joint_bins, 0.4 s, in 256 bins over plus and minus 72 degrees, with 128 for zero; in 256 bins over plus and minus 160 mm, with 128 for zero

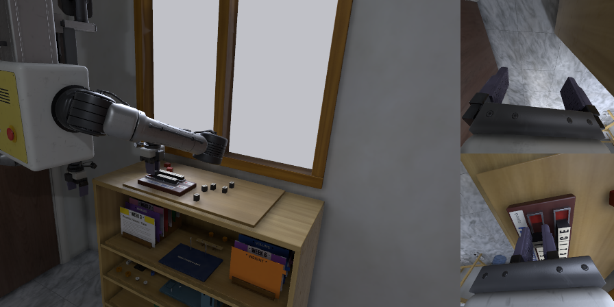R joints 68 27 -88 117 69 -92 -8, 395 -49 869, 0 0 -100, 99 14 0, 19. L joints -18 45 -12 120 36 -87 29, 278 353 694, 0 0 -100, 0 -100 0, 94. Torso joints 315. Base. Camera -394 -975 1326, 79 54 -29, 58 -81 6

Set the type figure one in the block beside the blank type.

128 128 128 127 128 128 128 0 128 128 128 128 128 128 128 255 128 128 128 128
